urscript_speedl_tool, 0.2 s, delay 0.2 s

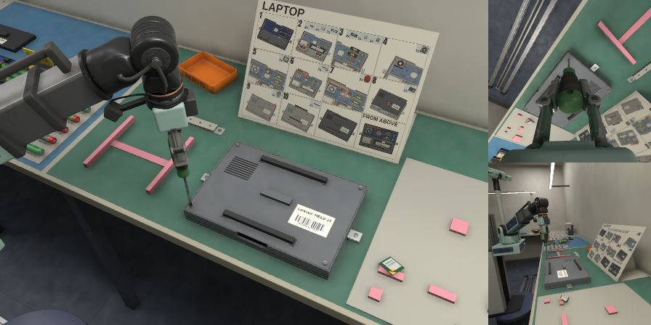R -157 618 597, 0 100 0, -23 0 97, 31. Base. Camera 820, -4 74 67, 100 6 0

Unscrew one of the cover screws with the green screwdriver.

speedl(in_tool([0.007, 0.003, 0.000, -0.01, 0.00, -2.24]), a=5)
rq_move(197)
set_base([0.000, 0.000, 0.00])
